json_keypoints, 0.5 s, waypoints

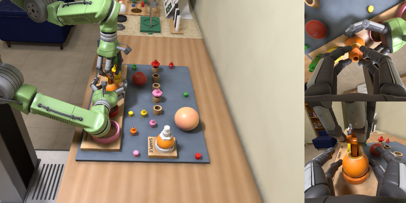R 411 16 947, 9 99 -10, 100 -9 1, 98, tips 18 -57 147, 18 57 146, -18 41 149, -18 -42 149. L 413 20 1004, 0 -1 -100, -47 -88 1, 17, tips 19 17 146, 18 -15 146, -18 -16 146, -18 18 146. Base. Camera 519 -843 1604, 6 76 -65, 100 -3 6
{"right": {"points": [400.2, -102.6, 959.2, 352.4, 21.7, 946.6, 470.1, 10.8, 947.2], "thumb": [18.4, -57.3, 146.7], "index": [18.4, 57.0, 146.5], "middle": [-18.4, 41.2, 148.8], "ring": [-18.4, -41.7, 148.8]}, "left": {"points": [412.8, 20.7, 1123.7, 404.1, 3.7, 1003.8, 421.5, 36.1, 1003.6], "thumb": [19.0, 17.4, 145.6], "index": [18.4, -15.4, 146.0], "middle": [-18.4, -15.9, 145.6], "ring": [-18.4, 18.5, 145.5]}, "base": [0.0, 0.0, 0.000]}

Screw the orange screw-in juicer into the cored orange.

{"right": {"points": [400.6, -102.5, 959.0, 352.7, 21.8, 946.3, 470.4, 11.0, 946.9], "thumb": [18.9, -57.1, 146.6], "index": [18.4, 58.1, 146.2], "middle": [-18.4, 32.0, 148.3], "ring": [-18.4, -33.0, 148.4]}, "left": {"points": [413.1, 21.0, 1117.4, 402.8, 20.2, 997.4, 424.7, 20.8, 997.5], "thumb": [18.1, 7.8, 142.0], "index": [18.4, -0.3, 140.0], "middle": [-18.4, -1.9, 139.8], "ring": [-18.4, 2.9, 139.8]}}
